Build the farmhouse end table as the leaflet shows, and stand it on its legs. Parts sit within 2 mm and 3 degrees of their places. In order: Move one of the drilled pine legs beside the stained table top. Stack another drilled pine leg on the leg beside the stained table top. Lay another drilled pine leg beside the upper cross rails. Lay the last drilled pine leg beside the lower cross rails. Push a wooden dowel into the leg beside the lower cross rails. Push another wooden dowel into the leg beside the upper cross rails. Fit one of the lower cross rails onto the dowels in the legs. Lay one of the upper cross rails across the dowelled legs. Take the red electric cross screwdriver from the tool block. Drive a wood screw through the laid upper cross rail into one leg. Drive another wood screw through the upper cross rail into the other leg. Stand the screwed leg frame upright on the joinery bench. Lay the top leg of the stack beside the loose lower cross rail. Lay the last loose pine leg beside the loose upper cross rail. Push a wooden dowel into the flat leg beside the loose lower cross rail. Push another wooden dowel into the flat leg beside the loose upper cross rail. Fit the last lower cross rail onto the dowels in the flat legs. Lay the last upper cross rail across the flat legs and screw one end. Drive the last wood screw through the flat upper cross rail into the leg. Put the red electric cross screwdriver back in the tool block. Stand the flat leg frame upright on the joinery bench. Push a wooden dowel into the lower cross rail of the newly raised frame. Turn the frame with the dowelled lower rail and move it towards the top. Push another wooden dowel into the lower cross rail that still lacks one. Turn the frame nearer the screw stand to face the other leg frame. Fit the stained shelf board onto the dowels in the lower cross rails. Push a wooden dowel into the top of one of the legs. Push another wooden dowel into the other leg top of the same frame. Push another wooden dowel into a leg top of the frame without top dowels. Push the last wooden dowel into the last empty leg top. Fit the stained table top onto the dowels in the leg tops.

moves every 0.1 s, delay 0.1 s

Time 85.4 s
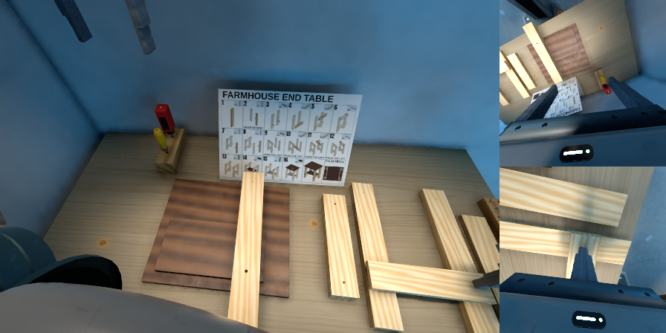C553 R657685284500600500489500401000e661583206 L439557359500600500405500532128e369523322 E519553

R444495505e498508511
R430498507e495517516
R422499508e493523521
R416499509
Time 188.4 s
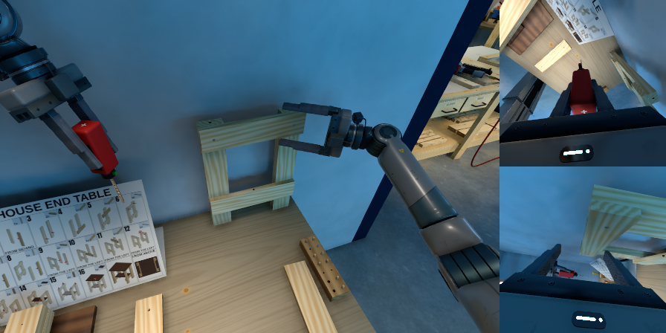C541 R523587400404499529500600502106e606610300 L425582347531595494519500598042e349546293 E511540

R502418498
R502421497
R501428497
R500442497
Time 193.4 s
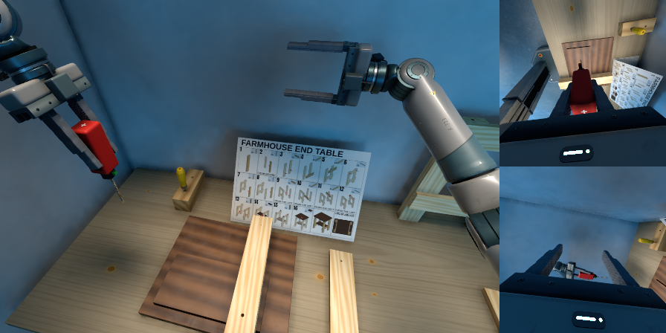C541 R522556397404505529505600500099e614591305 L425582347531595494519500598042e349546292 E511540

R487565462494499476500
R486573458493499473500
R485577455493498471500
R485578454492498471500
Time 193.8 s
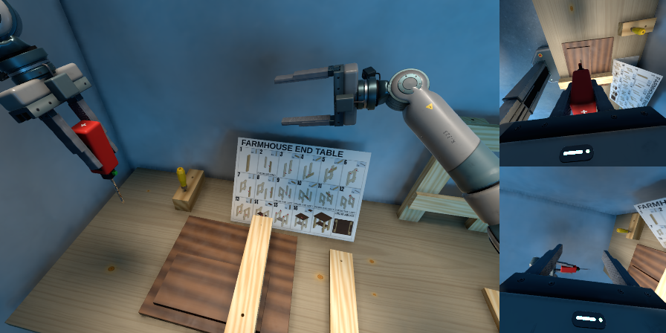C541 R517576386408530527530595494099e621589301 L425582347531595494519500598042e349546292 E511540

R486577453492498470500
R487578454492499470500
R488577454493499470500
R488576454493499471500
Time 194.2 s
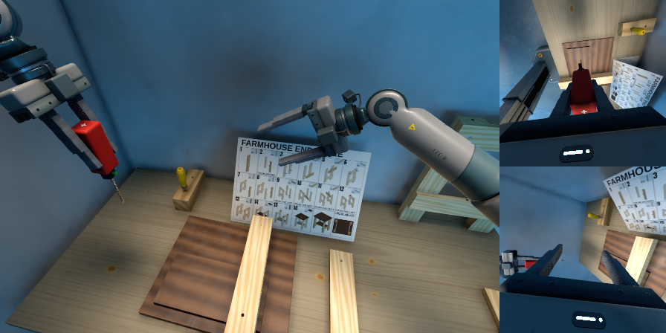C541 R512601372422559522558581488099e623585301 L425582347531595494519500598042e349546293 E511540

R489576453492498471500
R489575453492498471500
R489574453492499470500
R489573453493499470500
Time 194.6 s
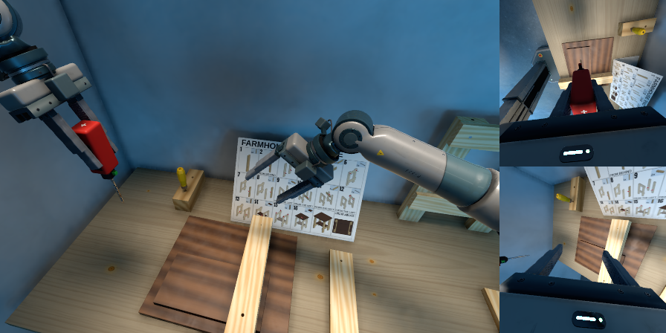C541 R508625358444581515580558483099e617584306 L425582347531595494519500598042e349546293 E511540

R490572454493499470500
R490572454493499471500
R491569455493499471500
R492563459494499474500
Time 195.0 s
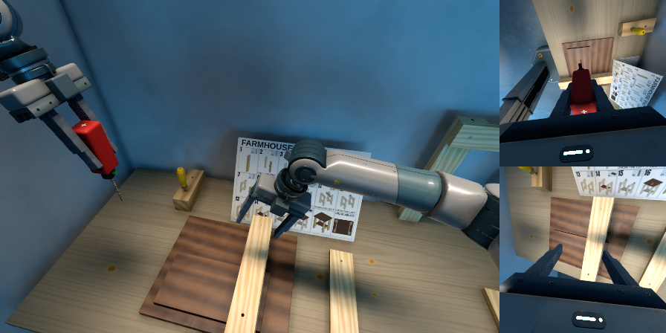C541 R504648344472596507594529480099e602587313 L425582347531595494519500598042e349546293 E511540

R493553464495499477500
R495540472496499483500
R497527480497499488500
R499515488
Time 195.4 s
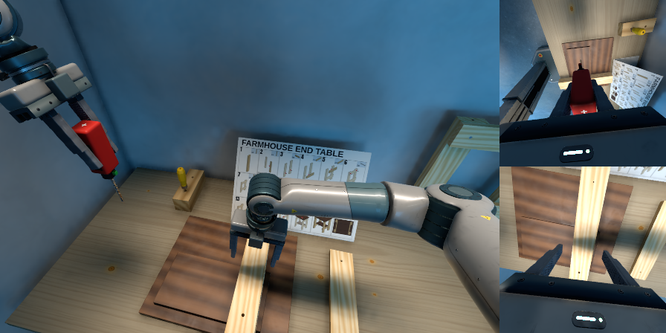C541 R502664334496600501598505481099e588591317 L426582347531595494519500598042e350546293 E511540

hold
hold
hold
R500499498500500500500
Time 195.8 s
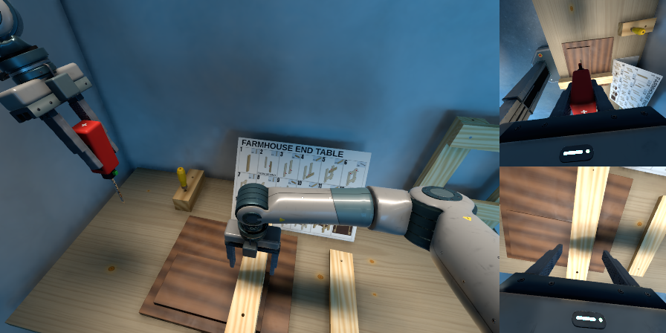C541 R502667332500600500598500481099e586592317 L426582347531595494519500598042e350546293 E511540

hold
hold
R500503499
R500509499
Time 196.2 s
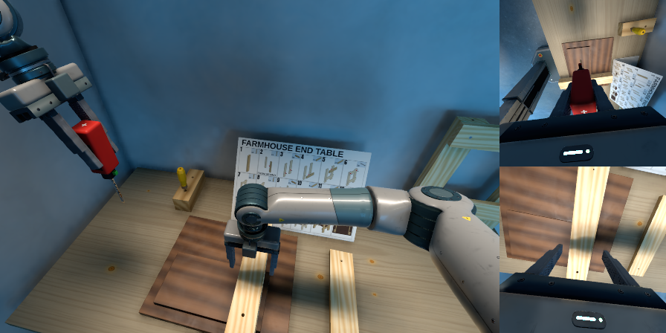C541 R502667332500600500598500481099e586592317 L426582347531595494519500598042e350546293 E511540

R499519498
R498528498
R498533497
R499535498500501499500
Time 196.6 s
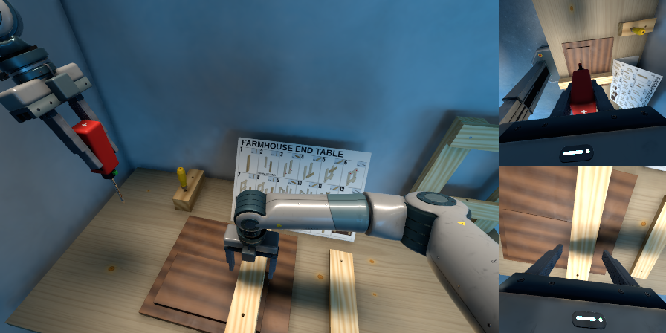C541 R501675331500600500598500481099e584597316 L426582347531595494519500598042e350546293 E511540

R499533498
R500532499
R501526499
R501520499
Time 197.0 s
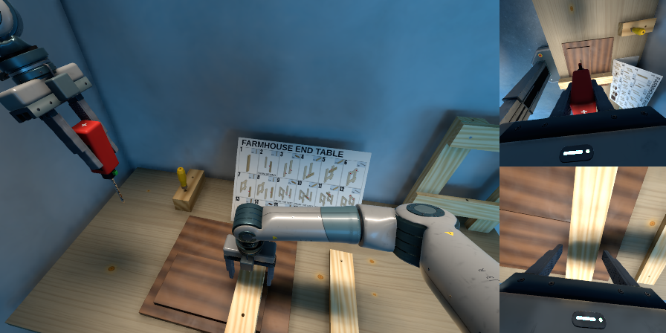C541 R501685331501600499598499480099e582602314 L426582347531595494519500598042e350546293 E511540

R501512499
hold
hold
R501500499500500501460
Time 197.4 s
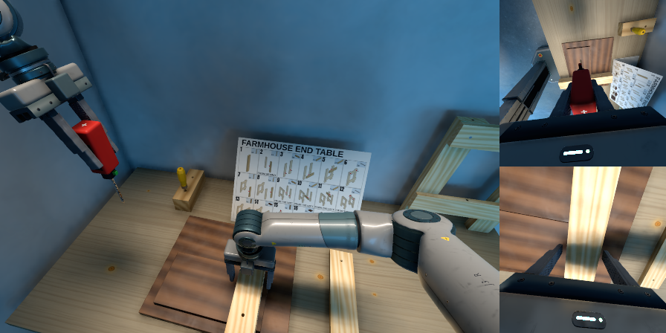C541 R501688331501600500598499480099e582604313 L426582347531595494519500598042e350546293 E511540

R501499499500500501460
R501499499500500500460
R500499499500500500490
R500499499500500500490
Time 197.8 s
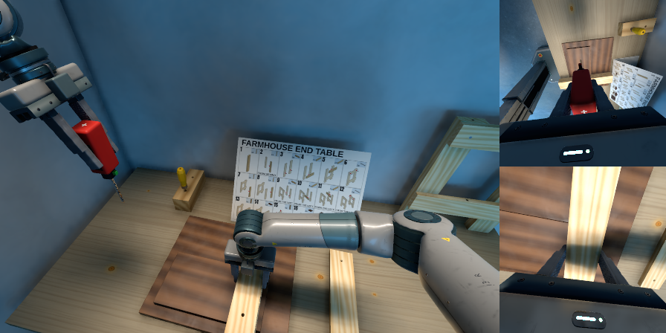C541 R501688331500600500598499480074e582604313 L426582347531595494519500598042e350546293 E511540

R501499499500500500490
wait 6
R500499499
hold
hold
R500492499
R501486499
R505479498
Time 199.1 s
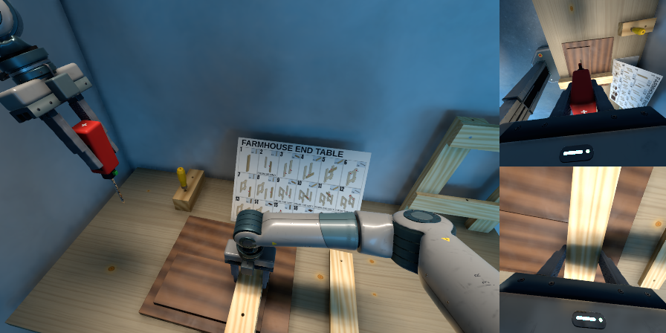C541 R501688331501600499598499480074e582604313 L425582347531595494519500598042e350546293 E511540

R513477497
R527482494e526487499
R541490492e539490493
R558498489e552492486
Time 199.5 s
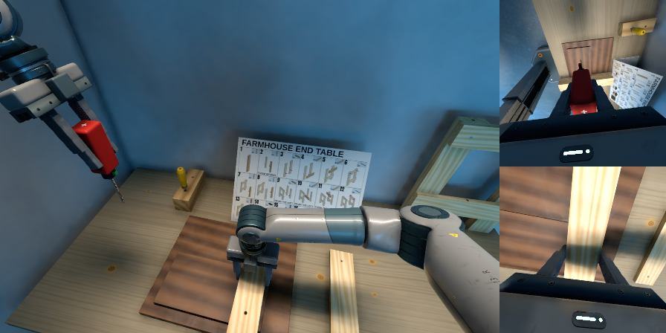C541 R505683331501600500598499480074e589600313 L426582347531595494519500598042e350546293 E511540

R572503486e565494477
R581506485500501500500e572493470
R586506483e574491464
R587507483e572489460
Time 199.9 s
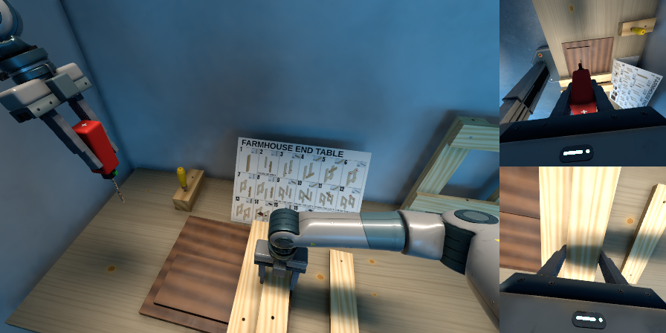C541 R526684327500600500598500480074e610598304 L426582347531595494519500598042e349546292 E511540

R588506482e570487456
R588506483500501500500e566486452
R589506483e563483449
R589507483500502500500e558482447
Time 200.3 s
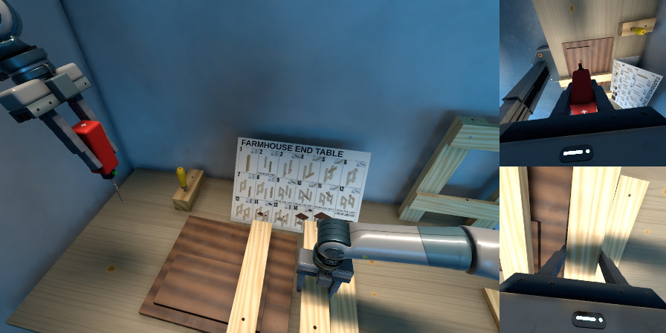C541 R553687323500600500598500480074e632594290 L425582347531595494519500598042e349546293 E511540

R588507482e553481445
R588506483499502499500e548481445
R588506483e543482444
R589506483500502499500e538481445
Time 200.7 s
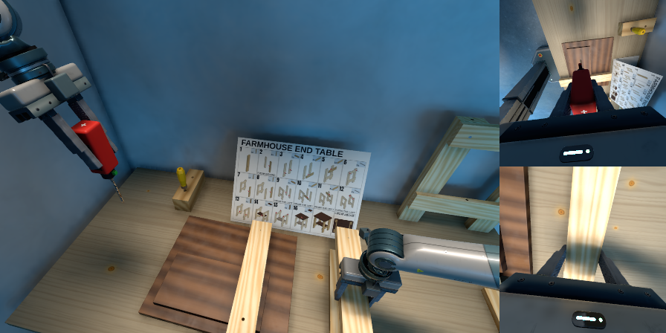C541 R580689318500600500598500478074e648588273 L425582347531595494519500598042e349546293 E511540

R589507483e534480446
R589507483e529480449
R588506483e524482452
R589506483500502499500e520484455
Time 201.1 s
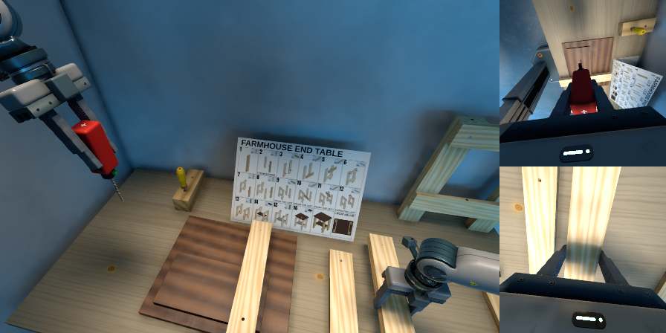C541 R608692313500600500597500477074e658582256 L425582347531595494519500598042e349546293 E511540

R588506483e516486460
R588506483e513488464
R587506484e510490469
R582505485e508491475
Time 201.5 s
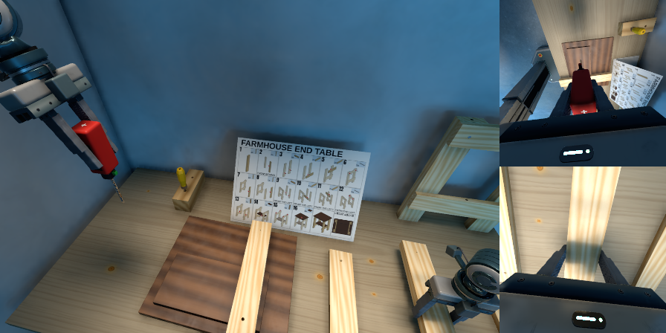C541 R635695309500600499597500476074e662578243 L425582347531595494519500598042e349546293 E511540

R574506486
R557510489
R541514492500501499500
R523517496
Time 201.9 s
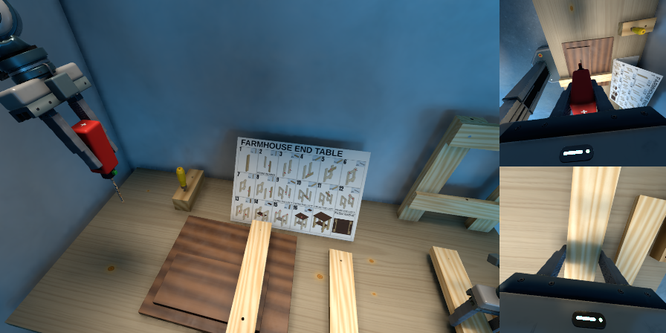C541 R657698305500600499597499476074e663577239 L425582347531595494519500598042e349546293 E511540

R511516498
R503511499
hold
L499498498
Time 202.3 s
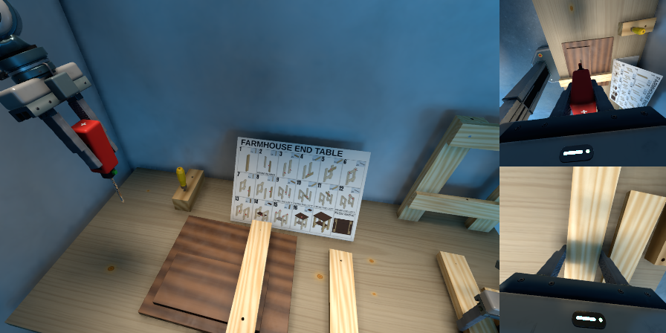C541 R661703304501600499597499475074e663580240 L425582347531595494519500598042e349546293 E511540

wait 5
R499497499
hold
hold
R499499500501500501500
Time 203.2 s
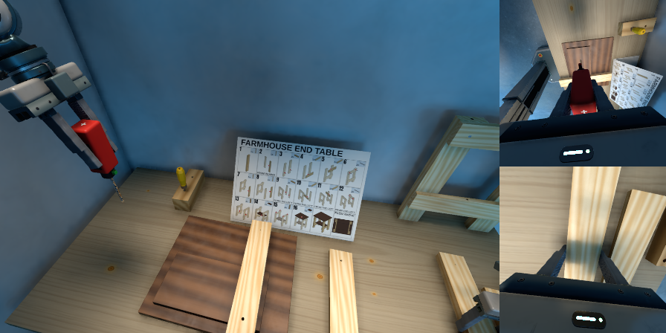C541 R661704304501600499597499475074e663580240 L425582347531595494519500598042e349546293 E511540

R499500500
R499502500
R499502499
R500501499
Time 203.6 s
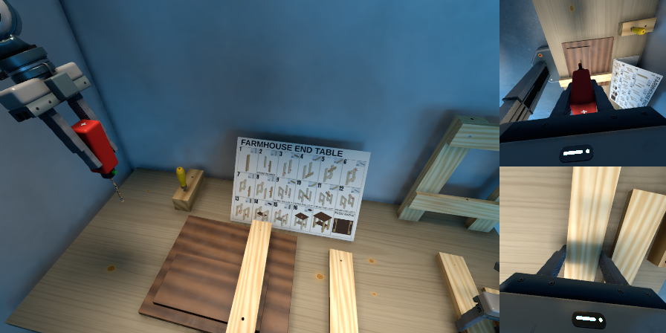C541 R660705304500600500597500475074e662580241 L425582347531595494519500598042e349546293 E511540

hold
hold
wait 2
R499500499500500500520
hold
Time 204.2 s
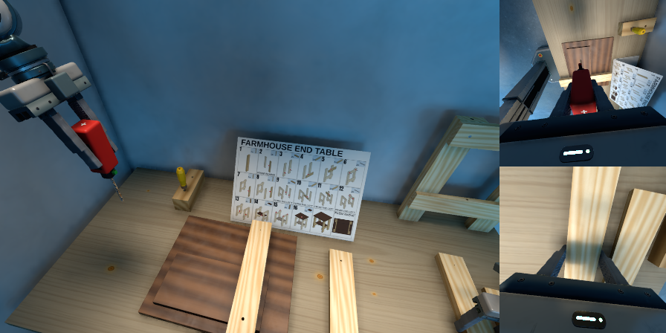C541 R661705304500600500597500475079e662581241 L425582347531595494519500598042e349546293 E511540

hold
R500500499
R500498499
R500493499
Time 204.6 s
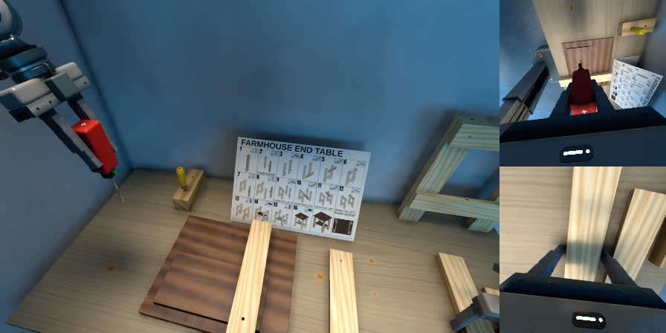C541 R661706304500600500597500475094e662581241 L425582347531595494519500598042e349546293 E511540

R500486499
R498475499
R495467500500500500506
R485468501
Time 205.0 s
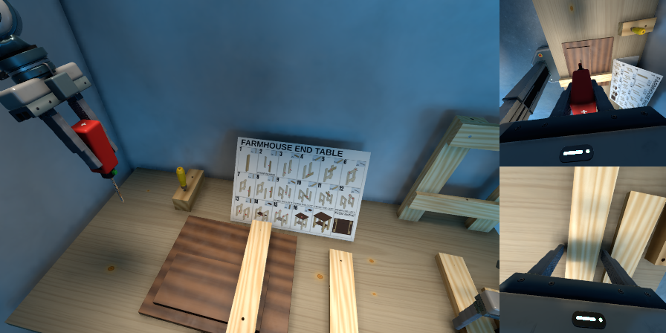C541 R660700304500600500597500475100e664578238 L425582347531595494519500598042e349546293 E511540

R474473504
R457480506500499500500
R444483509e498496513
R431484512
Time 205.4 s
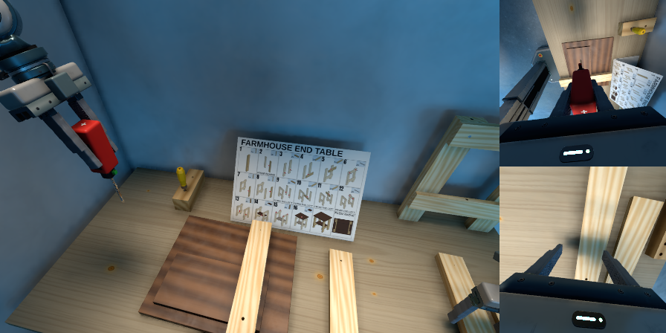C541 R650693306501600500597500476100e664575238 L425582347531595494519500598042e349546293 E511540

R423484513500499500500
R418484513
R416483513
R416483513500499501500e485510543
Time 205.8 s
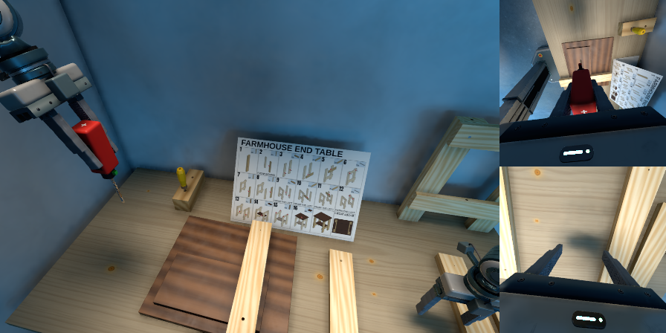C541 R626688310501600500597499477100e662577247 L425582347531595494519500598042e349546293 E511540

R415483514e481510549
R416484513
R416485513500499500500
R416486513
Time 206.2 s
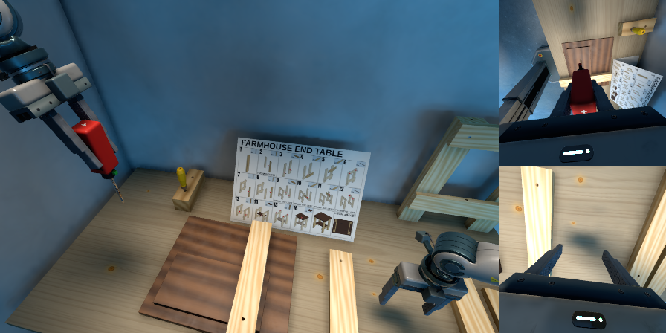C541 R599683315500600500597500477100e656581262 L425582347531595494519500598042e349546293 E511540

R416487514500499500500e463515560
R415488513e457515562
R415489514500499501500e452514562
R415491513e447515560
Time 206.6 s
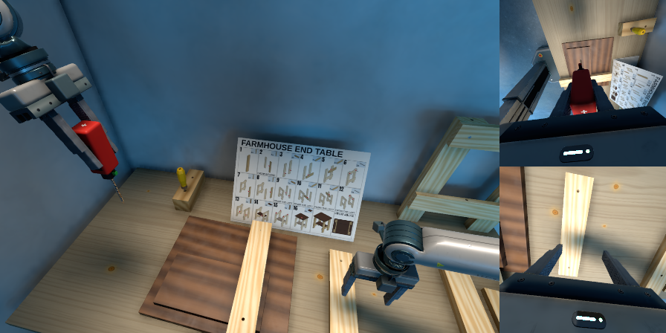C541 R573680319501600500598499478100e644586280 L425582347531595494519500598042e349546293 E511540

R415492514
R415493513
R415494513500499500500
R415494513e429514548
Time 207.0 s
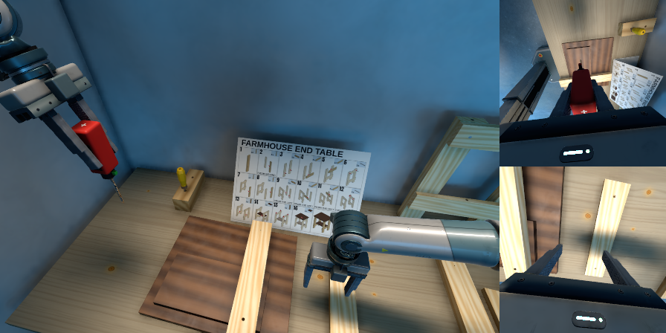C541 R547678324501600499598499479100e625591297 L425582347531595494519500598042e349546293 E511540

R415493513501499501500e427510544
R416493513501499501500
R417493513
R424494512
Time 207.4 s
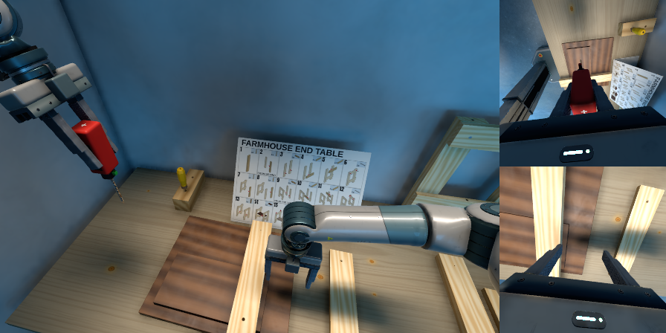C541 R521676328500600500598500480100e603594310 L425582347531595494519500598042e349546293 E511540

R434495510501499500500
R450496507
R466497505
R481498502
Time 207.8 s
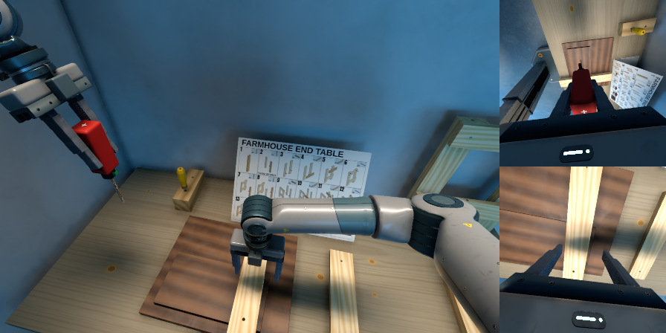C541 R503675331501600500598499480100e586595316 L426582347531595494519500598042e350546293 E511540

hold
R497498499500500501500
hold
hold
